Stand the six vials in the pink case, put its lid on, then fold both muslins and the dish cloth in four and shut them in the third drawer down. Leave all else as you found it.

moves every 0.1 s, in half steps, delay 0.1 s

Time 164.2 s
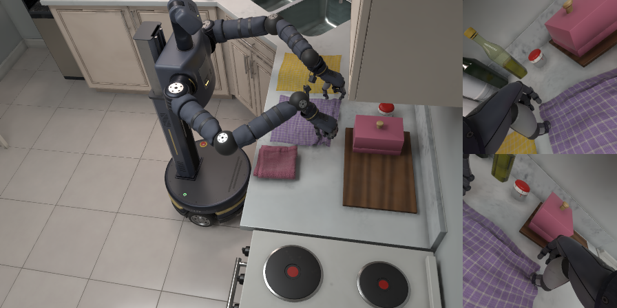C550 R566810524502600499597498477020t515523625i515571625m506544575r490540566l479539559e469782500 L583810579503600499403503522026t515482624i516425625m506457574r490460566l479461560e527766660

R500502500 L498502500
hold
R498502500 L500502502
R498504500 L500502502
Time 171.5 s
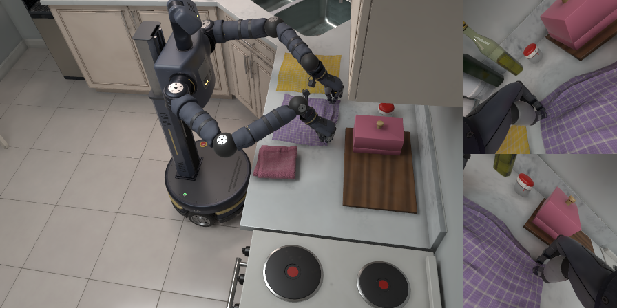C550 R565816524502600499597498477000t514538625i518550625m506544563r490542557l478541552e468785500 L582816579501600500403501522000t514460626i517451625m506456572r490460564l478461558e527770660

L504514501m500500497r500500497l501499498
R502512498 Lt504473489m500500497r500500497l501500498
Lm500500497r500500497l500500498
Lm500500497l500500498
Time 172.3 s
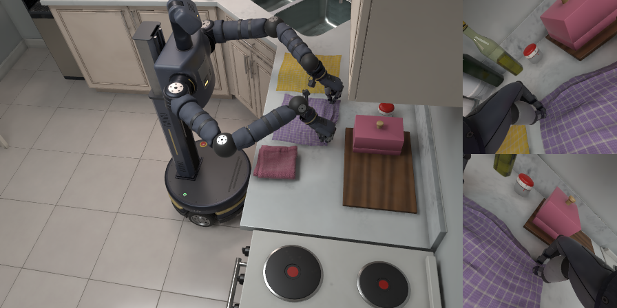C550 R565816524502600499597498477000t514538625i518550625m506545563r490543556l478542551e468785500 L582816579501600499403502522000t513459626i518451625m506456565r490459558l479460553e527770660

Ll500499499
Lm500499499r499499499
Lr499499499
Lr499499499
hold
L505514503
Lr500499500
R504514499
L507512503i504522489
hold
R502512498
L504514501
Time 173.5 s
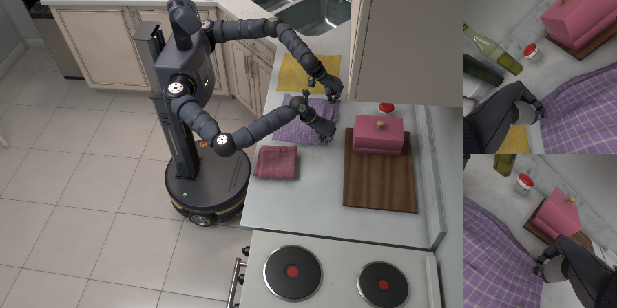C550 R565816524502600499597498477000t514538625i518550625m506545563r490543556l478542551e468785500 L582816579501600499403502522000t513459625i517451625m506455563r490457556l478458551e527770660

hold
L504512501
hold
hold
hold
hold
hold
Lt506474490
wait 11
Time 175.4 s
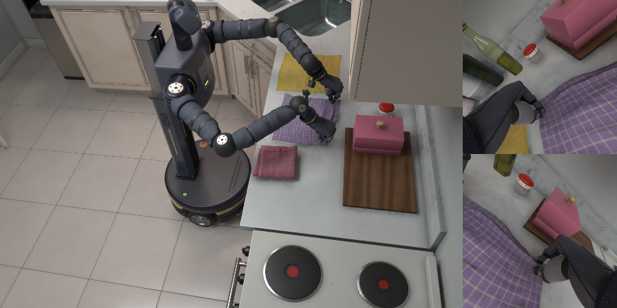C550 R565816524502600499597498477000t514538625i518550625m506545563r490543556l478542551e468785500 L582816579502600500403502522000t508456624i517454624m506455562r490457556l478458551e527770660

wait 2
L507502503501500504500t508479492i503517492m500500501
L507494503503500506500t508494497i501502498m500500502r500501502l501501502
L504488499t507516501i498481502m500501507r500501505l501501503
L502486498t507527501i497469503r500502505l500501505
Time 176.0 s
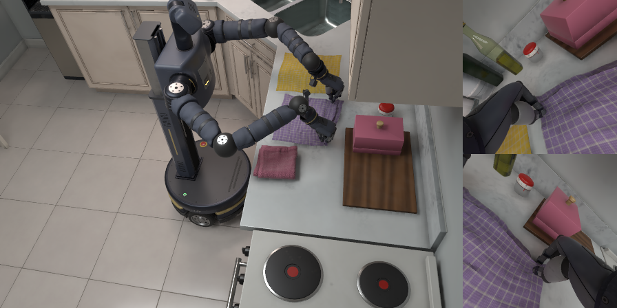C550 R566816524502600499597498477000t514538625i518550625m506545563r490543556l478542551e468785500 L582815579499600501403499522000t508456624i518455624m506455564r490458557l478459552e527769659

L504492497i497471502m500500506l500501504
L505498495i499485499m500500505r500500502
L505502495m500501504r500500502l500500502
Lm500501503r500500502
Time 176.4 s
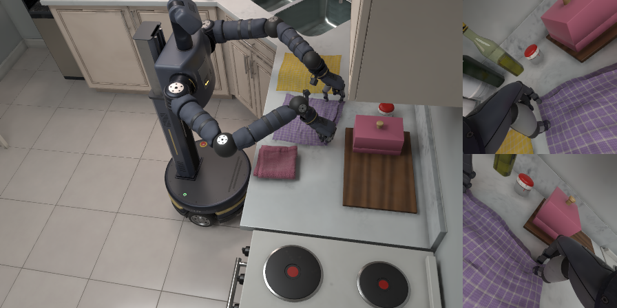C550 R566816524502600499597498477000t514538625i518550625m506545563r490543556l478542551e468785500 L583813579499600501403499522026t515481625i515425626m506456572r490459562l478460557e527769658

L502502500r500500502l500500502
Lr500500502l501500501
hold
Ll501501501
Lr500501501
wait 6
L504504497
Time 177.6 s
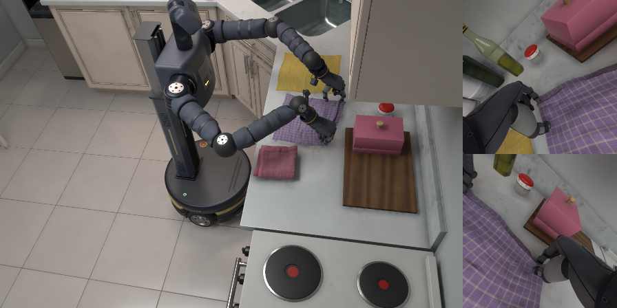C550 R566816524502600499597498477000t514538625i518550625m506545563r490543556l478542551e468785500 L583814579499600501403499522026t515482625i515424625m506457574r490460566l479461560e527769658

hold
hold
hold
L501498496t500497500i500501500
L503496493t501490498i501508499m500500498r500500499l500500499
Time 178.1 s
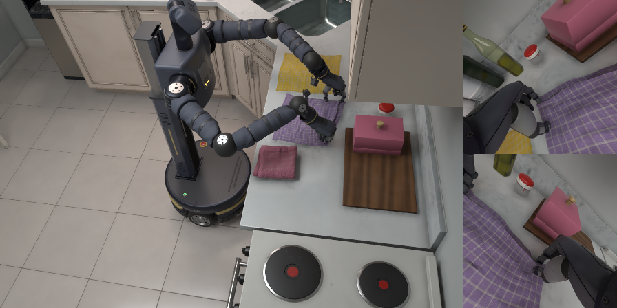C550 R566816524502600499597498477000t514538625i518550625m506545563r490543556l478542551e468785500 L583814578499600501403499522026t515482625i515424625m506457574r490460566l479461560e526769658

L507494491498502498500t500497499i500502500m500499500r500500501l501500500
L509494491t500490498i500509499m500500499r500500499l500500499
L511496490t499503501i499498501m500500501r500500501l500500501
L511500490t500495499i500506499m500500499r500500499l500500499
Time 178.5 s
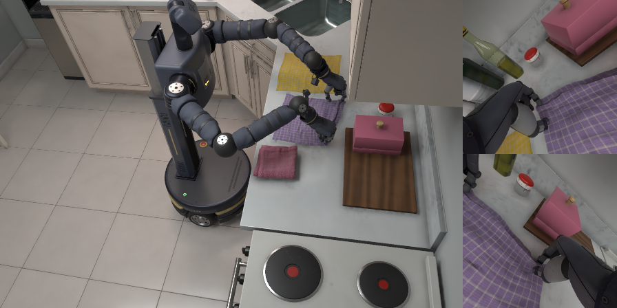C550 R566816524502600499597498477000t514538625i518550625m506545563r490543556l478542551e468785500 L584812577500600500403500523014t515473623i516431625m506456573r490460565l479461559e526769656

L513506494500500498500t500505501i500497500m500500501r500500501l500500501
L512510496
L508512497
L504512497
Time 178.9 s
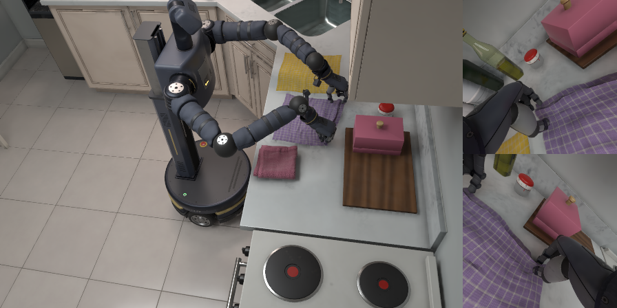C550 R566816524502600499597498477000t514538625i518550625m506545563r490543556l478542551e468785500 L587813576501600500403501523019t515477624i516429625m507457574r490460566l478461560e526769654

L504510497
L502508500
hold
hold
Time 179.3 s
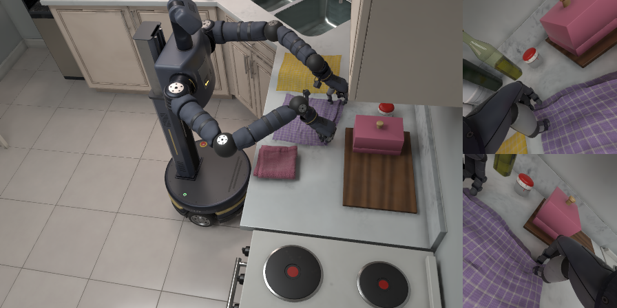C550 R566816524502600499597498477000t514538625i518550625m506545563r490543556l478542551e468785500 L587815575501600500403501523020t515478624i515429625m507457574r490460566l478461560e526770654

hold
L502504500
L502506500
L502510498
L502510498
L502510500
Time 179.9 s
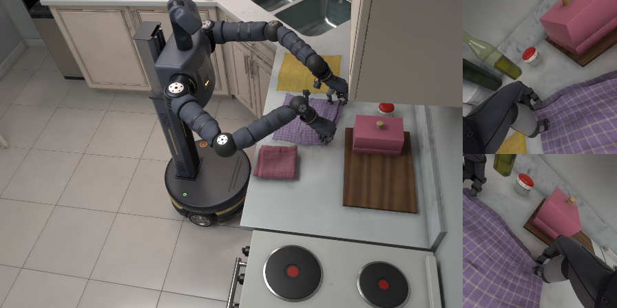C550 R566816524502600499597498477000t514538625i518550625m506545563r490543556l478542551e468785500 L587816575501600500403501523020t515478624i515429625m507457574r490460566l478461560e526771654

L502514500
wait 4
Lt501501501i499499501
hold
Lt501502501
Lt501502500
hold
L502514500500500502500
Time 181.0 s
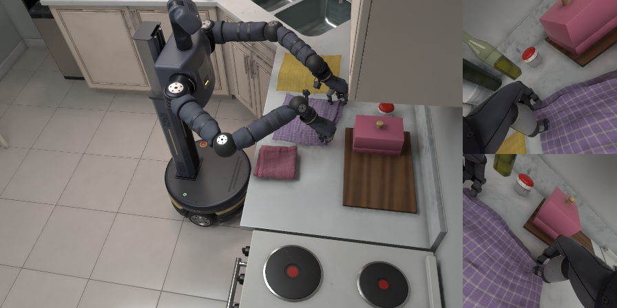C550 R565816524502600499597498477000t514538625i518550625m506545563r490543556l478542551e468785500 L587816575501600499403501523020t515478624i515428626m507457574r490460566l478461560e526771654

L502512500503500506500
Li500499500
L502514500
Lt500499500
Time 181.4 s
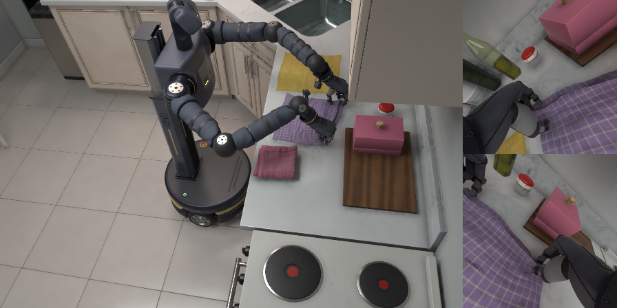C550 R565816524502600499597498477000t514538625i518550625m506545563r490543556l478542551e468785500 L587816575500600500403500523022t515479624i515428625m507457574r490460566l478461560e526771653

L502512500
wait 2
Lt500496500i500503500
Lt499495500i500504500
Lt499495500i500505500
Lt500495500i500505500
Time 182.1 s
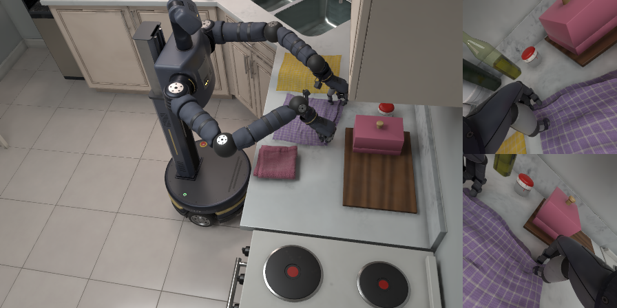C550 R566816524502600499597498477000t514538625i518550625m506545563r490543556l478542551e468785500 L587816575500600500403500523017t515476624i515430625m507457574r490460566l478461560e526771653

Lt500495500i500505500
Lt500496500i500505500
Lt500496500i501505500
L500512498500500502500t500496500i501505500
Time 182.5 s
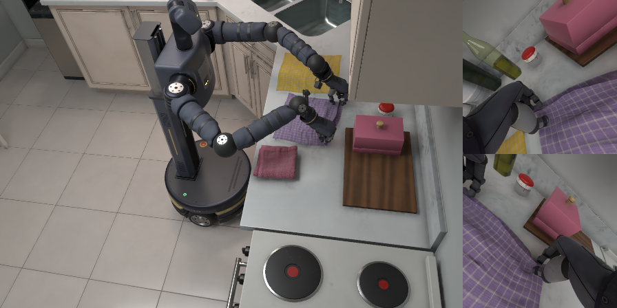C550 R566816524502600499597498477000t514538625i518550625m506545563r490543556l478542551e468785500 L587816575500600500403500523010t515470625i515434625m507457574r490460566l478461560e526771653

Lt500495500i501505500
Lt500495500i501505500
L500512500t500495500i500505500
Lt500495500i500505500
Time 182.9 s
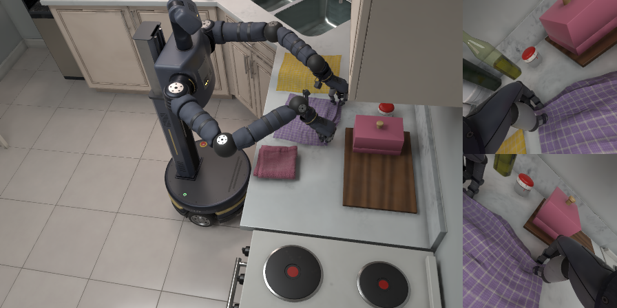C550 R566816524502600499597498477000t514538625i518550625m506545563r490543556l478542551e468785500 L587816575500600500403500523002t515465625i516440625m507457574r490460566l478461560e526771653

Lt500494499i500505500
Lt500494499i501505500
Lt500494500i501505500
Lt500494500i500501500
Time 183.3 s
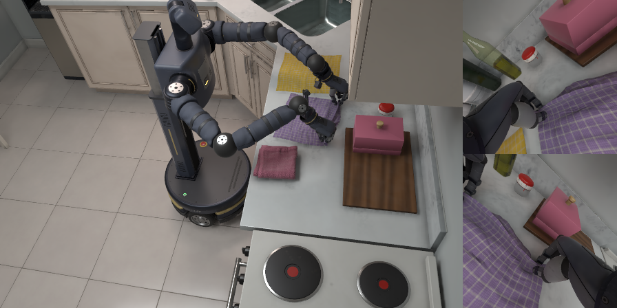C550 R566816524502600499597498477000t514538625i518550625m506545563r490543556l478542551e468785500 L587816575500600499403500523000t515461625i516445626m507457574r490460566l478461560e526771653

L500512498t500495499i500503499
Lt501488496i502513496m500500499r500500499l501500499
Lt502480492i504521492m500500497r500500497l501500497
L500510500t503474489i505526489
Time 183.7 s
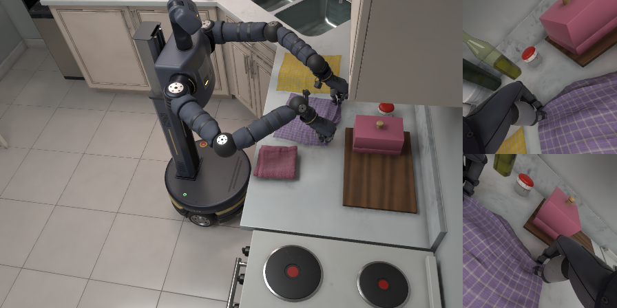C550 R566816524502600499597498477000t514538625i518550625m506545563r490543556l478542551e468785500 L587816575500600500403500523000t515461626i516446626m507457574r490460566l479461560e526771653

Lm500500497r500500497l501500497
Lm500500497r500500497l501499497
Lm500500497r500500497
Lm500500497r500500497l500500498
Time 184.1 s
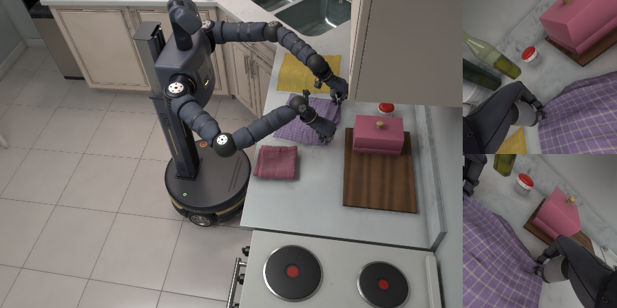C550 R566816524502600499597498477000t514538625i518550625m506545563r490543556l478542551e468785500 L587816575499600500403499523000t515461625i516446626m507456570r490460562l479461556e526771653

Lm500500497r500500497l500500498
Lm500500497l500500498
Lm500500497r500499498l500499498
R502510498 L500508498m500500497r500499498
